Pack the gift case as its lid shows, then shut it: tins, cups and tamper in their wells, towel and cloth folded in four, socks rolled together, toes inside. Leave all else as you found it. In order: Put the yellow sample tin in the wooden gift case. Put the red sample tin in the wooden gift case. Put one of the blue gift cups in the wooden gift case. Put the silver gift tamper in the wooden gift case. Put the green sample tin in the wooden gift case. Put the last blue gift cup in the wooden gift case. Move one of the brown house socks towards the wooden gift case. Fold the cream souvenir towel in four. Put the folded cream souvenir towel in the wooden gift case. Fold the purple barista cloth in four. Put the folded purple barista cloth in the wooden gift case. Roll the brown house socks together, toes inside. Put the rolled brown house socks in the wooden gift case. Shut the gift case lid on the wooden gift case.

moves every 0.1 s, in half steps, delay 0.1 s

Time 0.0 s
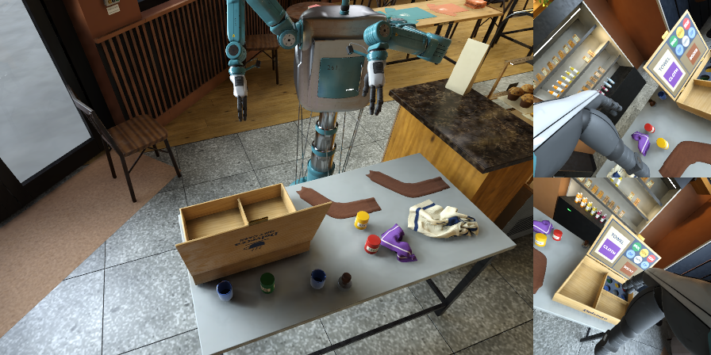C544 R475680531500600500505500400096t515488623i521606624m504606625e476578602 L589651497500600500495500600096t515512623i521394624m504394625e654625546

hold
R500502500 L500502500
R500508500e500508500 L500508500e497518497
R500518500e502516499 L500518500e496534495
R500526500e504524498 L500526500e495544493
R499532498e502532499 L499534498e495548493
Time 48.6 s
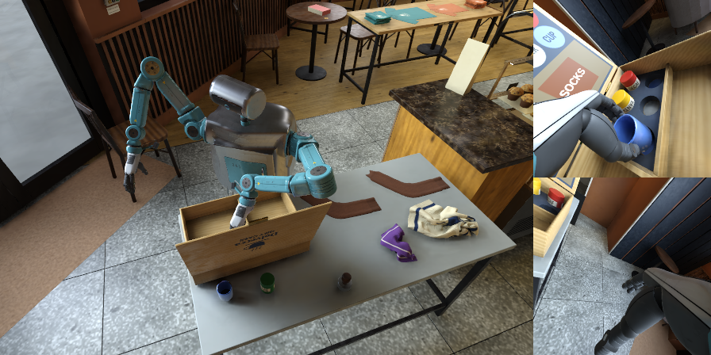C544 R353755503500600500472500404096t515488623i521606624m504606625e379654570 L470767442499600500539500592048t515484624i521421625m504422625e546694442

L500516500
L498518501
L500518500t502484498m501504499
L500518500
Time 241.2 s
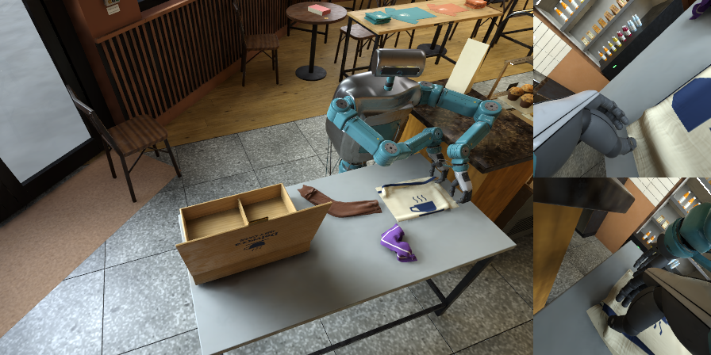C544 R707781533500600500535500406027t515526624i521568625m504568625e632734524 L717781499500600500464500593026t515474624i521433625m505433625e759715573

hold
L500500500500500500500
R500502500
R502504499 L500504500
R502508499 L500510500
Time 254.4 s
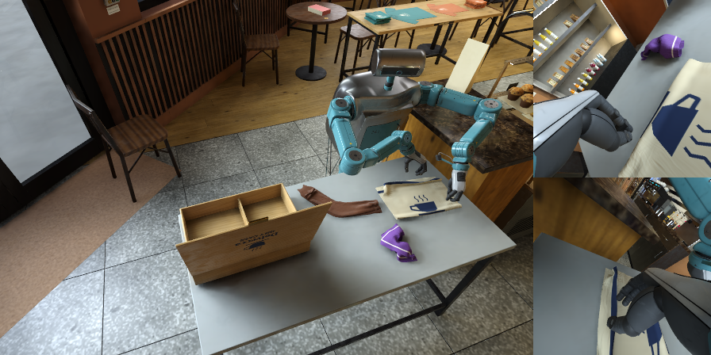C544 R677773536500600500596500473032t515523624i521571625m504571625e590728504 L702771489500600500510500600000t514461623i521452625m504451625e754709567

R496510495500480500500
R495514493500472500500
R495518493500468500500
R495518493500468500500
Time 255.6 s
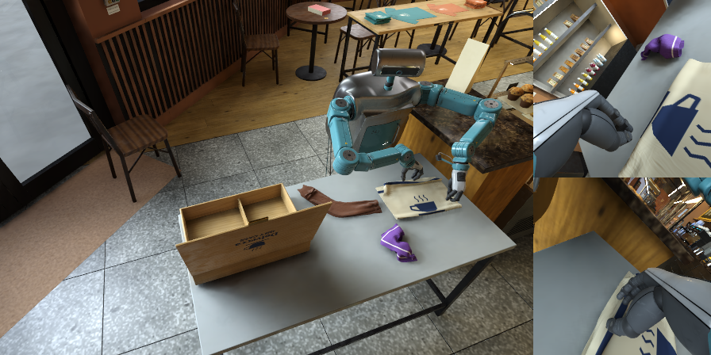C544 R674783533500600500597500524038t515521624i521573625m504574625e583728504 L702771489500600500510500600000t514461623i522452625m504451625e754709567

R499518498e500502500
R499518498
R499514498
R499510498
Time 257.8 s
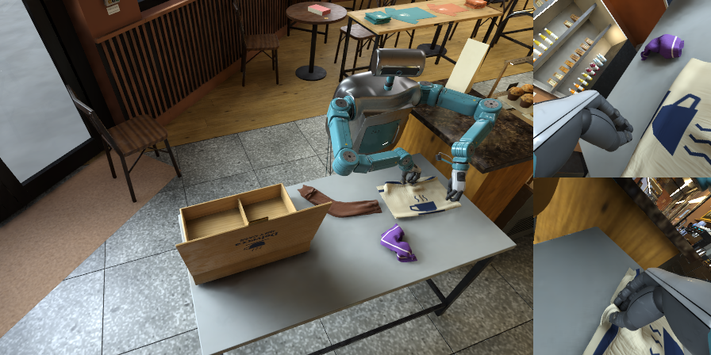C544 R674787532500600499597500525011t515532625i521558626m504558625e583729504 L702771489500600500510500600000t514461623i522452625m504451625e754709567

Ri500494500m500494500
Ri500493499m500494500
Rt500501500i500493498m500494499
Rt501504499i500496498m500498499
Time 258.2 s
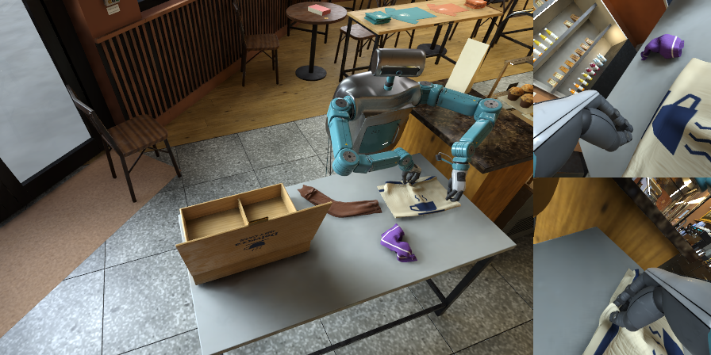C544 R674787533501600499597499525004t515532624i521552626m504552626e583730504 L702771489500600500510500600000t514461623i522452625m504451625e754709567

Rt501513497i499491497m501496498
Rt502522493i498486494m501494496
Rt503525491i498483493m501492496
hold
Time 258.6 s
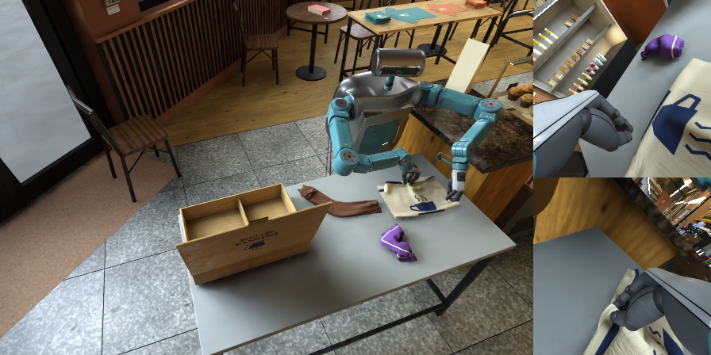C544 R674787532501600499597500525002t515533624i521550625m504551626e583730504 L702771489500600500510500600000t514461623i522452625m504451625e754709567

Rm500491496
Ri499484493
Rt503525490
Rt504526490
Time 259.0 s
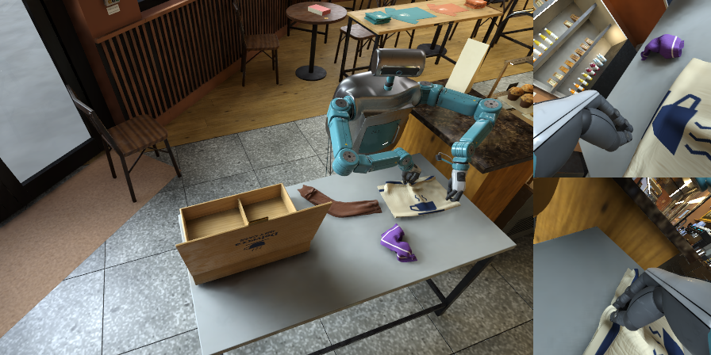C544 R674787532500600499597500525001t514533624i521547625m504550626e583730504 L702771489500600500510500600000t514461623i522452625m504451625e754709567

Rm501491495
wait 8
Li500498500
hold
hold
R498504501
R498500501
R499492498
R499484498
R500480500
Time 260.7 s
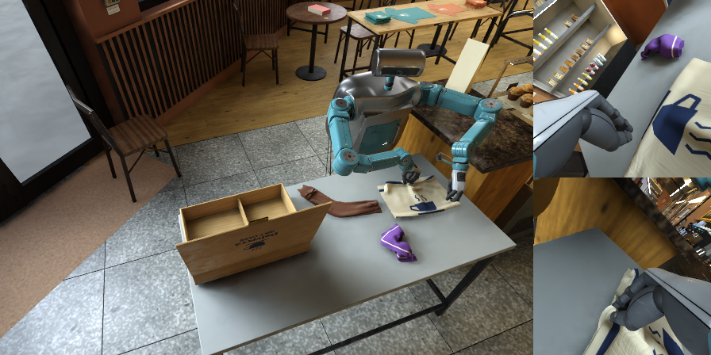C544 R674787532500600500597500525001t514533624i521547625m504550626e582729504 L702771489500600500510500600000t514461623i522452625m504451625e754709567

R500478500
R501478497
R501480497
R500484500
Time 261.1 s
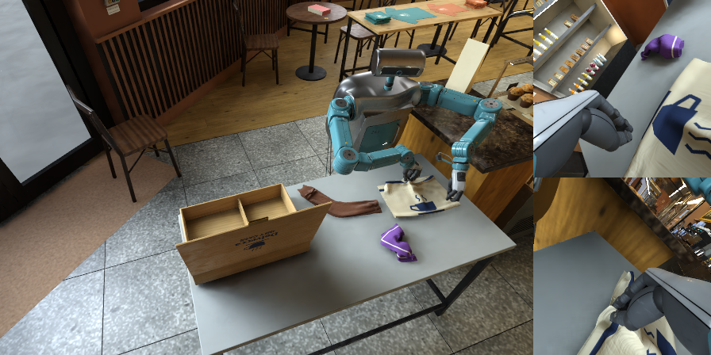C544 R674782532500600500597500525001t514533624i521547625m504550626e582727504 L702771489500600500510500600000t514461623i522452625m504451625e754709567

R500490500
hold
R500498500
hold
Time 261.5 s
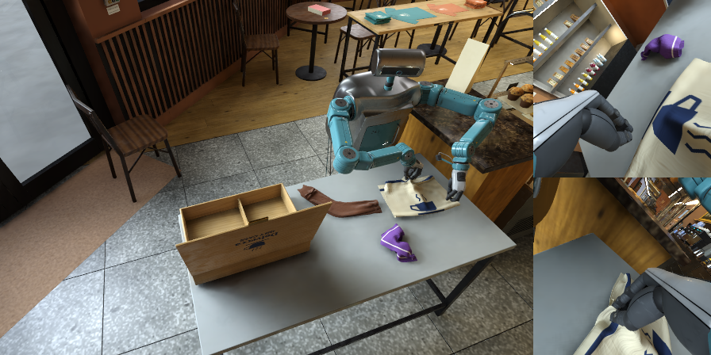C544 R674779532500600500597500525001t514533624i521547625m504550626e582725504 L702771489500600500510500600000t514461623i522452625m504451625e754709567

R500500500
hold
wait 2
L497502499500506500500t500500499i501494501m500498500
L494502500500514500500t500509501i502486503m500489501
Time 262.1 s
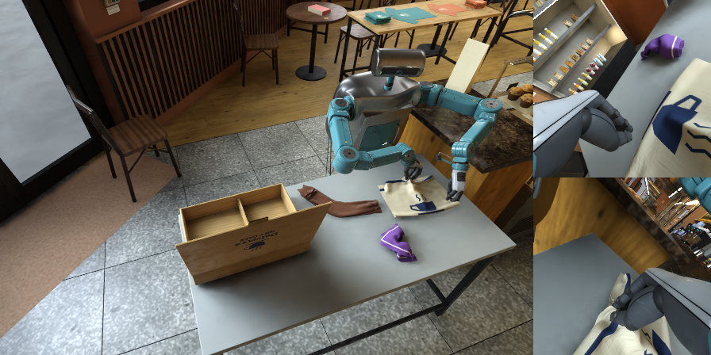C544 R674779532500600500597500525001t514533624i521547625m504550626e582725504 L702771489500600500510500600000t514461623i522452625m504451625e754709567

L489504500500524500500t500517501i502477502m500481501
L487506499500530500500t501519501i501476501m500480500
L484506498500534500500t501513500i499484499m500486500
L484506498500536500500t501506500i498492498
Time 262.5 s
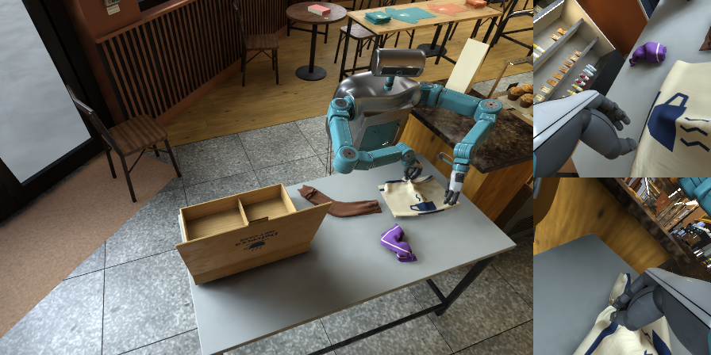C544 R674779532500600500597500525001t514533624i521547625m504550626e582725504 L700772489500600500525500597027t514475624i523434627m504434626e754709567

L485506500500536500500t500501500m500497500
L485506500500536500500
L485506500500536500500t500499500e492508492
L484506498500536500500e489510489
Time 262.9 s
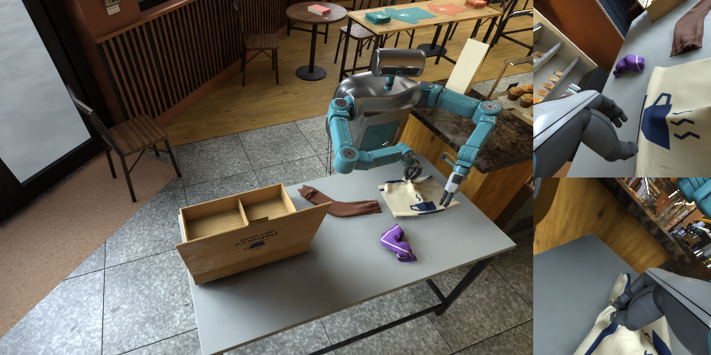C544 R674779532500600500597500525001t514533624i521547625m504550626e582725504 L697773489500600500550500587040t514481624i521426625m504427625e753711566

L484506498500536500500t501499500i500501500e489516489
L485508500500536500500e488520487
L485508500500536500500e486520486
L485508500500536500500
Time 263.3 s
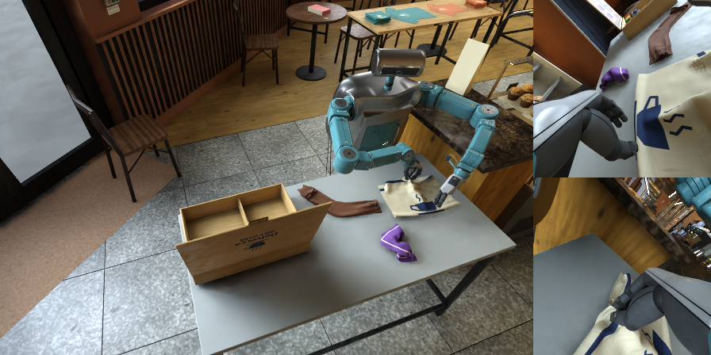C544 R674779532500600500597500525001t514533624i521547625m504550626e582725504 L693774489500600500571500570039t515480624i521426625m504427625e750714564

L482510499500536500500
L480516499500536500500
L480522498500536500500
L480526498500536500500
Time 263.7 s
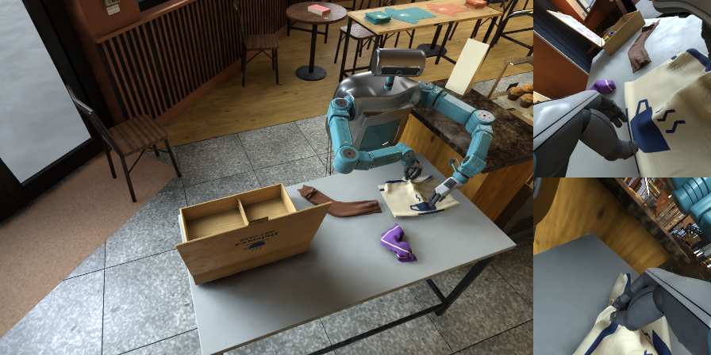C544 R674779532500600500597500525001t514533624i521547625m504550626e582725504 L689777489500600500589500546038t515480624i521427625m504427625e746719560

L481528497500528500500
L487526499499520498500
L493524499499512498500
L498522501500504500500
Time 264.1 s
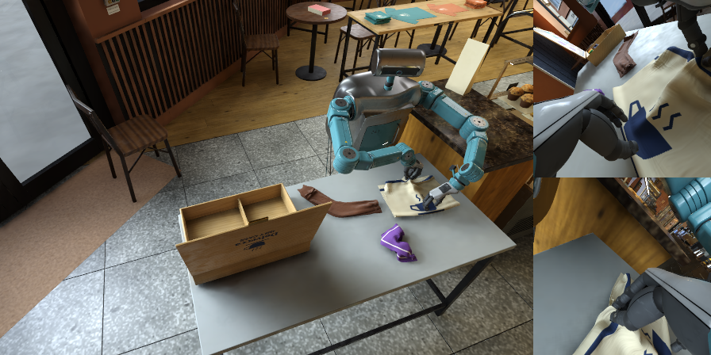C544 R674779532500600500597500525001t514533624i521547625m504550626e582725504 L686782488500600500596500530038t515480624i521427625m504427625e740725556

L500520500
L500518500
L500514500
L500510500
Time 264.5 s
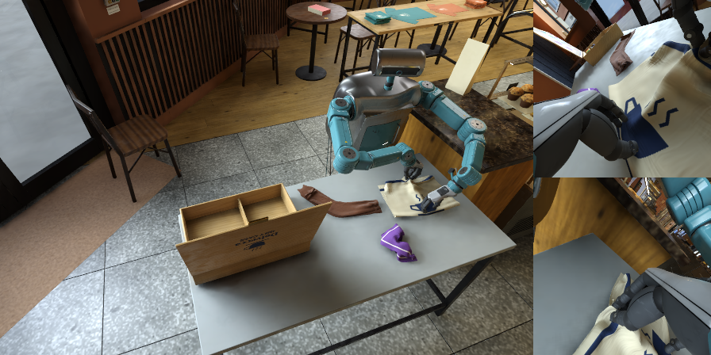C544 R674779532500600500597500525001t514533624i521547625m504550626e582725504 L685787488500600500596500528038t515480624i521427625m504427625e738727556

hold
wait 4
Lt500496500i500505500m500505500
hold
Li500505500m500505500
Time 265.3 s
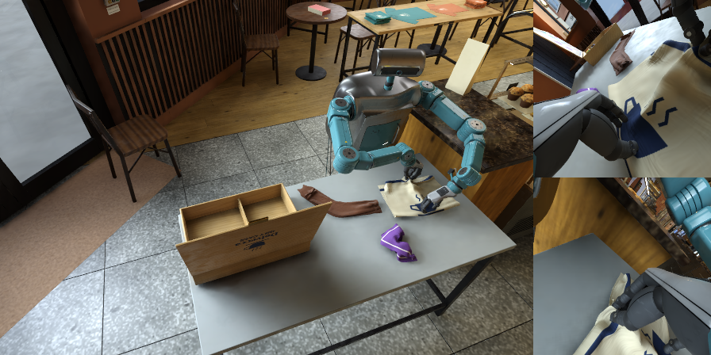C544 R674779532500600500597500525001t514533624i521547625m504550626e582725504 L685787488500600500596500528037t515479624i521428625m504428625e738728556

Lt500496500i500505500m500505500
Li500505500m500505500
Lt500497500i500505500m500505500
Lt500496500i500506500m500505500
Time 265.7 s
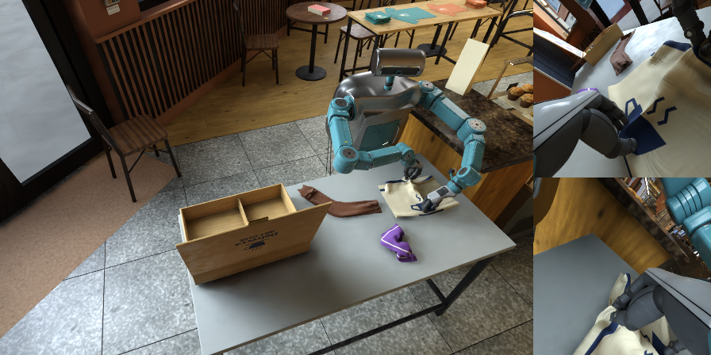C544 R674779532500600500597500525001t514533624i521547625m504550626e582725504 L685787488500600500596500528026t515475624i521433626m504435625e738728556

Li500506500m500505500
Lt500496500i500506500m500505500
Lt500496500i500507500m500505500
Lt499496500i500507499m500505500
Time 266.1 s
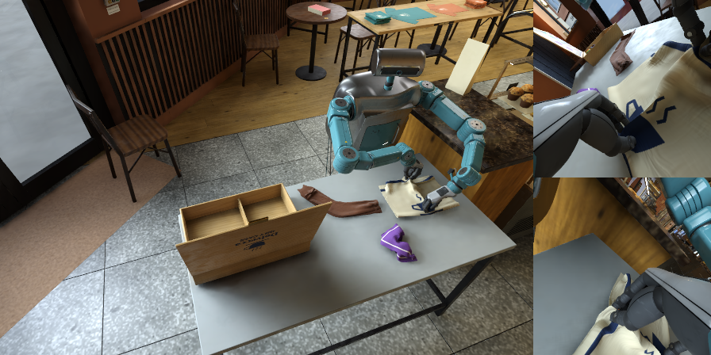C544 R674779532500600500597500525001t514533624i521547625m504550626e582725504 L685787488500600500596500528018t516472624i521438626m504440625e738728556

Lt499496500i500507499m500505500
Lt500496500i500507499m500505500
Lt500495500m500505500
Lt500495500i500506500m500505500
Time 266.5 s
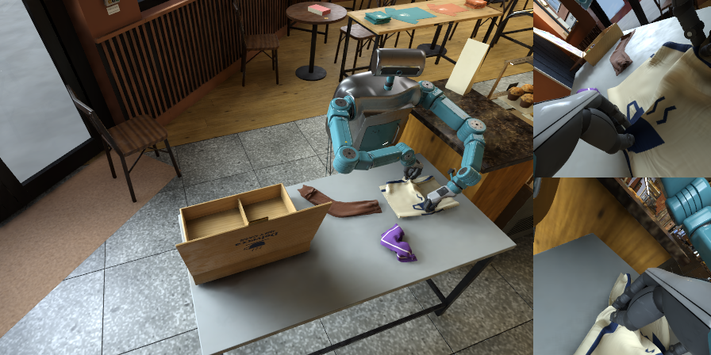C544 R674779532500600500597500525001t514533624i521547625m504550626e582725504 L685787488500600500596500528007t515467624i522446626m504446626e738728556

Lt500494500i500505499m500505500
Lt500493500i500505499m500505500
Lt500496499i499501500m500501499
Lt501486495i498507497m500505497
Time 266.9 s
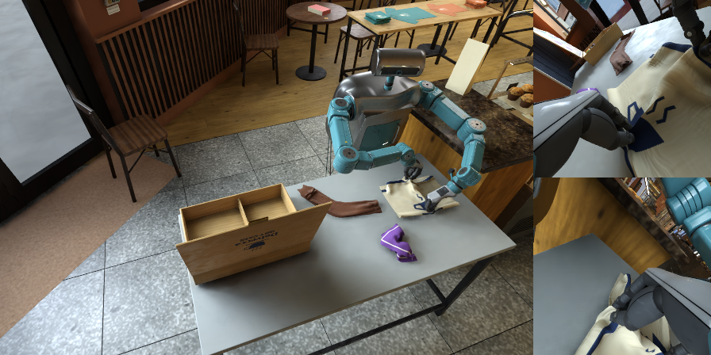C544 R674779532500600500597500525001t514533624i521547625m504550626e582725504 L685787488500600500596500528000t515465625i522450625m504451626e738728556

Lt502476491i498514494m501509496
Lt503471488i498517492m501510495
hold
Li495514493
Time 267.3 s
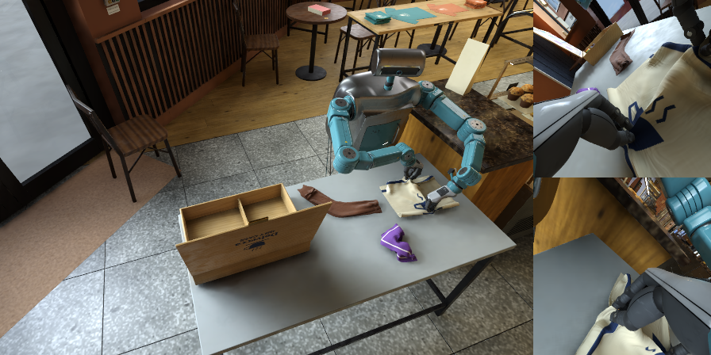C544 R674779532500600500597500525001t514533624i521547625m504550626e582725504 L685787488500600500596500528000t516465625i525452625m505452626e738728556

Li497516493
hold
L502506499
hold
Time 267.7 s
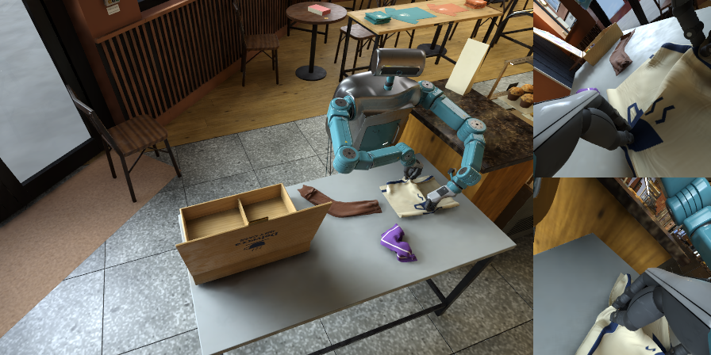C544 R674779532500600500597500525001t514533624i521547625m504550626e582725504 L685787488500600500596500528000t514465625i520452625m506452625e738728556

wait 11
L502502499
L502498499e502490499
L502490499
L502482499
L500480500
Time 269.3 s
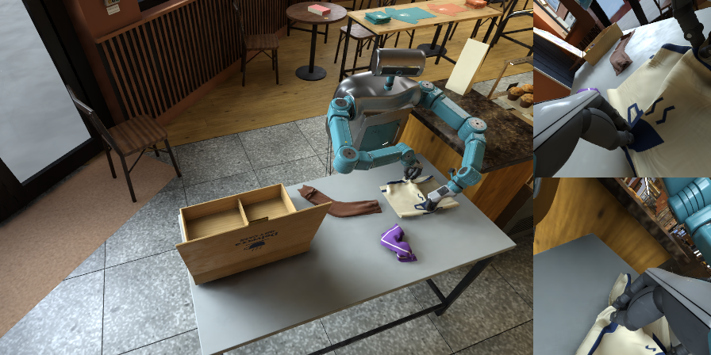C544 R674779532500600500597500525001t514533624i521547625m504550626e582725504 L685787488500600500596500528000t514465625i520452625m506453625e738726555

L500478500
L500478500
L500480500
L500484500
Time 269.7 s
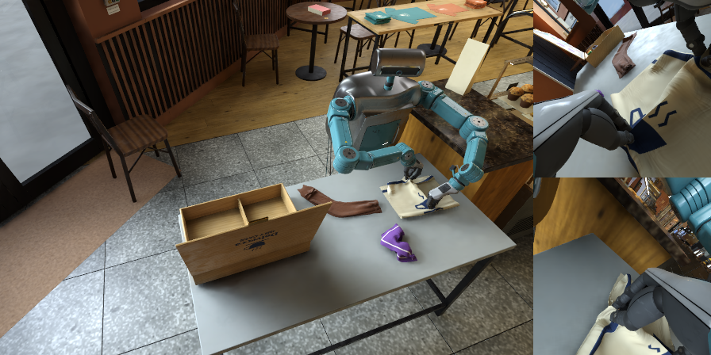C544 R674779532500600500597500525001t514533624i521547625m504550626e582725504 L685782488500600500596500528000t514465625i520452625m506453625e739724556

L500490500
L500494500
hold
hold
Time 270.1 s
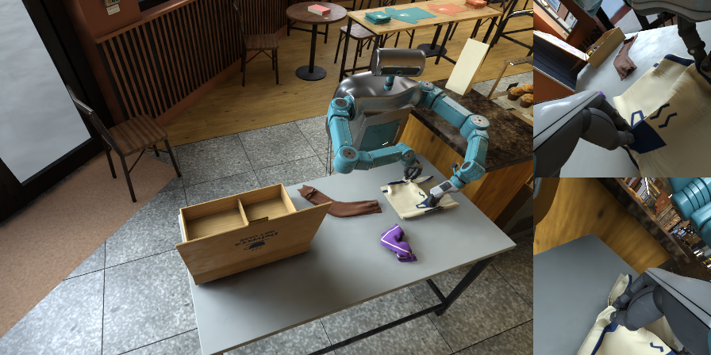C544 R674779532500600500597500525001t514533624i521547625m504550626e582725504 L685779488500600500596500528000t514465625i520452625m506453625e740723556

hold
R500494500 L500496500
R500486500500498500500 L500488500500498500500
R497472499500496500500 L502472499500496500500
R497462499500494500500 L502462499500494500500
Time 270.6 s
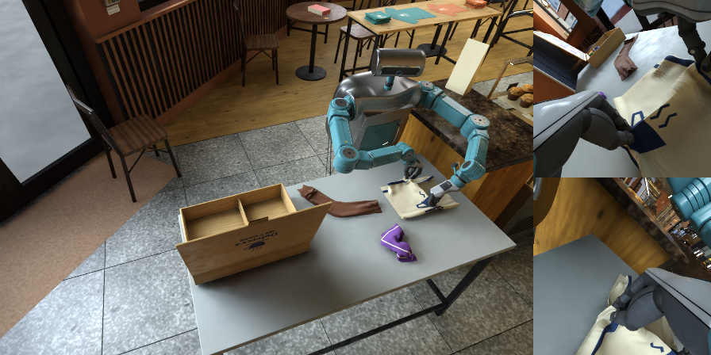C544 R674778532500600500597500525001t514533624i521547625m504550626e582724503 L686778488500600500596500528000t514465625i520452625m506453625e740722556

R497456499500494500500 L503456501500494500500
R497454499501494502500t503527490 L503452501500494500500
R497450499500494500500 L502452499500494500500e508468503
R497452499500494500500i498484492 L502452499500494500500e505466502
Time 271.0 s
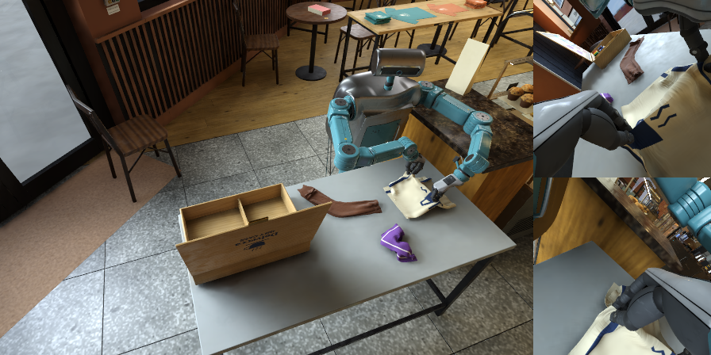C544 R673769532500600500596500530001t514533625i521547625m504550626e582720503 L686769488500600500595500533000t514465625i520452625m506453625e742718557

R497452499m501490495 L500452500500496500500
R497452499502496499500 L500452500500496500500
R497452499 L503452501
R497452499e500468500 L502452499
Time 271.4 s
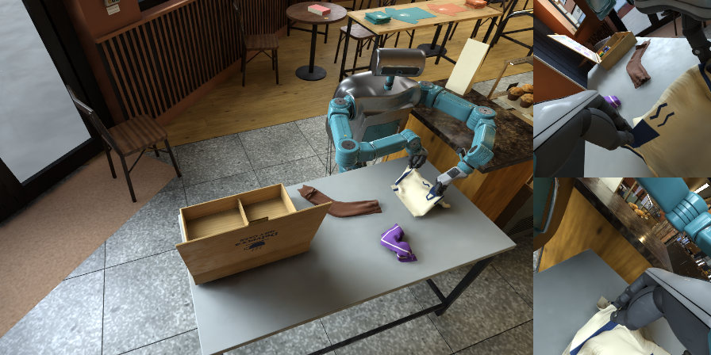C544 R673758532500600500594500533000t514534625i520549625m502550626e581714503 L686758488500600500593500536000t514465625i520452625m506453625e743711557

R498452501 L502452499
R498452501 L502452499
R497452499 L500452500
R497454499 L500452500e493468499
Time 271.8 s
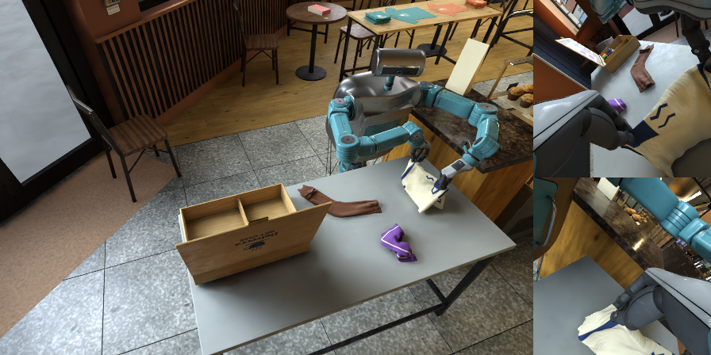C544 R672749532500600500594500533000t514534625i520549625m502549625e581708503 L687749488500600500593500536000t514465625i520452625m506453625e742707557

R498454501 L500454500
R498458501 L500458500
R500470500 L500470500
R499480498 L502480499
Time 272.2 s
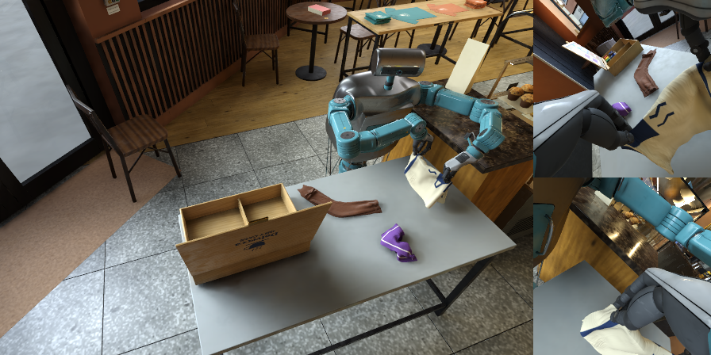C544 R672738532500600500594500533000t514534625i520549625m502549625e581703503 L687738488500600500593500536000t514465625i520452625m506453625e741701557

hold
hold
R500500500 L500500500
hold
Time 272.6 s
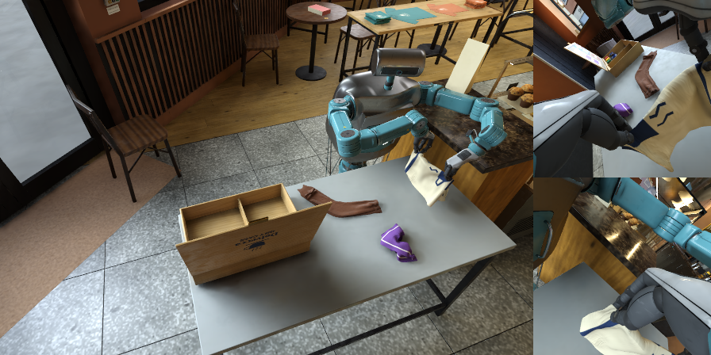C544 R672736531500600500594500533000t514534625i520549625m502549625e582702503 L687736488500600500593500536000t514465625i520452625m506453625e741700557

hold
hold
hold
hold
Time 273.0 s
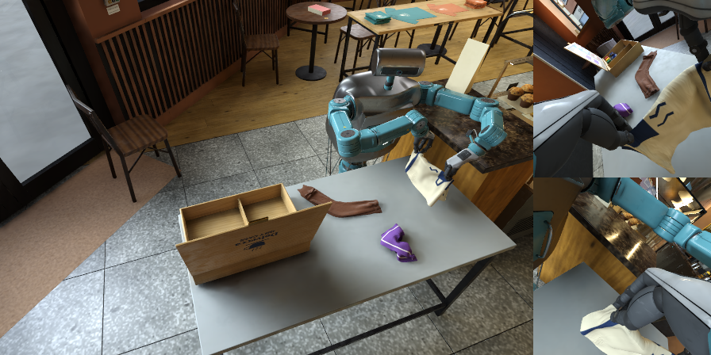C544 R672736531500600500594500533000t514534625i520549625m502549625e582702503 L687736488500600500593500536000t514465625i520452625m506453625e741700557

hold
hold
hold
hold
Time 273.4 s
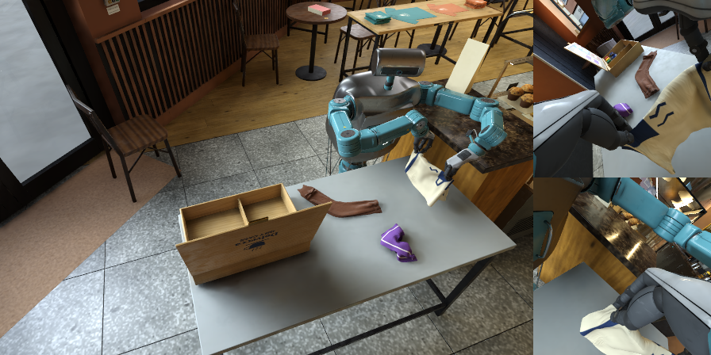C544 R672736531500600500594500533000t514534625i520549625m502549625e582702503 L687736488500600500593500536000t514465625i520452625m506453625e741700557

hold
hold
hold
hold
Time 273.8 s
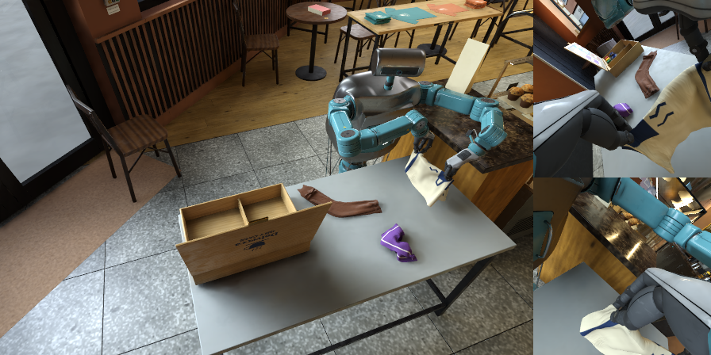C544 R672736531500600500594500533000t514534625i520549625m502549625e582702503 L687736488500600500593500536000t514465625i520452625m506453625e741700557

hold
hold
hold
R503498503 L503498503
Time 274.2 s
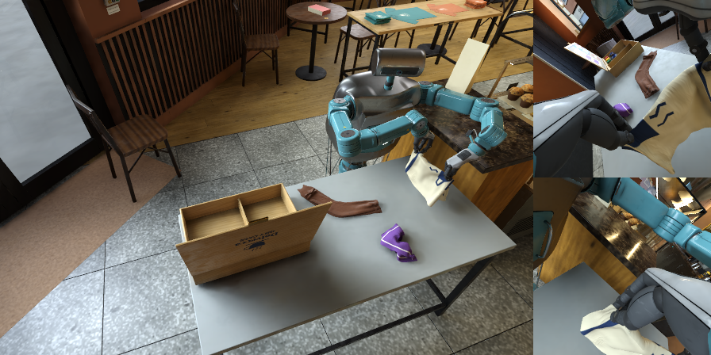C544 R672736531500600500594500533000t514534625i520549625m502549625e582702503 L687736488500600500593500536000t514465625i520452625m506453625e741700557

R509498507 L508496508
R517494515 L517494515
R524492521 L523492519
R527490524 L528490521
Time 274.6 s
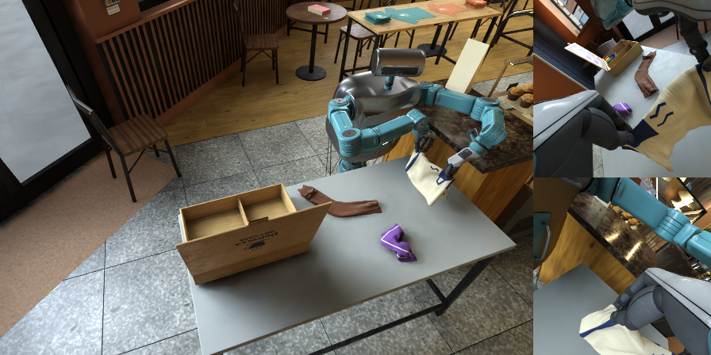C544 R673735533500600500594500533000t514534625i520549625m502549625e584701503 L689735490500600500593500536000t514465625i520452625m506453625e743700558

R527490524 L528490525
R529490523 L528488525
R530488525e531478507 L530488525
R528488525e529478508 L529490523
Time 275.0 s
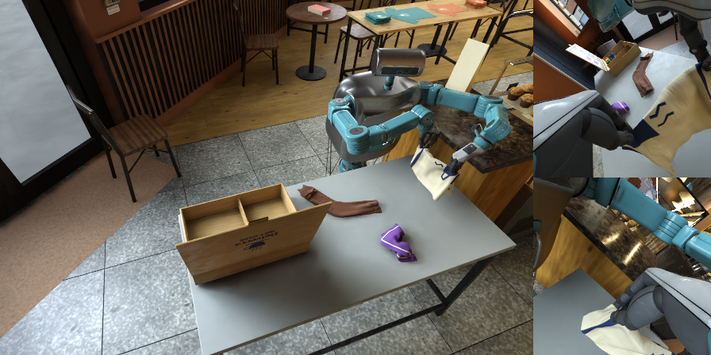C544 R679733538500600500594500533000t514534625i520549625m502549625e591699504 L695733495500600500593500536000t514465625i520452625m506453625e748700563

R524490522 L526492522
R519494514 L518492517
R512496508 L511496511
R504498505
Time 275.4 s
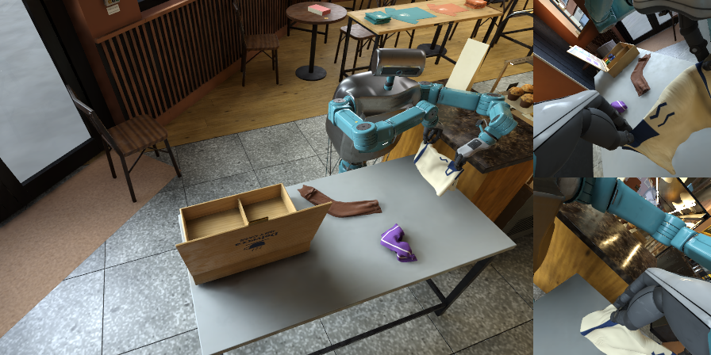C544 R685731542500600500594500533000t514534625i520549625m502549625e597695506 L700731499500600499593500536000t514465625i520452625m506453625e753700567

Le501494502
R500500500
hold
hold
